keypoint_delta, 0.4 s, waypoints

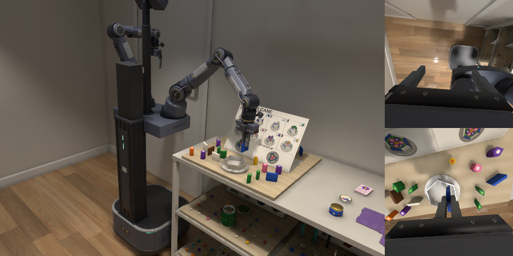R 298 617 1400, 0 100 1, 66 1 -75, 9. L -265 376 2215, 0 100 0, 75 0 -66, 110. Base. Camera 776, 1 36 93, 100 -4 0

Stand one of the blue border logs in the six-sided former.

R490532472503501492501500503 L500500501499500499499501499 B500500500
